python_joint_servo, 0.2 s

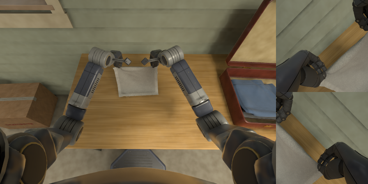R joints 17 36 -45 83 14 -67 16, 598 -78 998, 9 2 -100, 96 25 9, 0, tips 16 45 122, 20 59 126, 3 57 125, -12 52 122, -27 54 109. L joints 18 31 -38 87 10 -69 13, 591 119 997, 9 -2 -100, -98 16 -9, 0, tips 15 -45 122, 22 -59 125, 4 -56 124, -12 -53 122, -27 -55 110. Torso joints 716. Base. Head 1 60. Camera 101 1 1560, 50 1 -87, 2 -100 0
right.servo_j([0.304, 0.623, -0.782, 1.445, 0.251, -1.169, 0.277])
right.gripper.move(0.000)
right.move_thumb(0.016, 0.045, 0.122)
right.move_index(0.020, 0.059, 0.126)
right.move_middle(0.003, 0.057, 0.125)
right.move_ring(-0.012, 0.052, 0.122)
right.move_little(-0.027, 0.054, 0.109)
left.servo_j([0.321, 0.536, -0.658, 1.510, 0.181, -1.206, 0.229])
left.gripper.move(0.000)
left.move_thumb(0.015, -0.045, 0.122)
left.move_index(0.022, -0.059, 0.125)
left.move_middle(0.004, -0.056, 0.124)
left.move_ring(-0.012, -0.053, 0.122)
left.move_little(-0.027, -0.055, 0.110)
torso.move(0.716)
base.move(0.000, 0.000, 0.000)
head.move(0.018, 1.048)

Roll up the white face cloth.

right.servo_j([0.294, 0.666, -0.763, 1.446, 0.265, -1.182, 0.284])
right.move_thumb(0.019, 0.067, 0.111)
right.move_index(0.020, 0.042, 0.119)
right.move_middle(0.004, 0.049, 0.122)
left.servo_j([0.327, 0.597, -0.675, 1.503, 0.217, -1.214, 0.242])
left.move_thumb(0.019, -0.065, 0.112)
left.move_index(0.020, -0.043, 0.119)
left.move_middle(0.005, -0.049, 0.121)
head.move(0.020, 1.046)
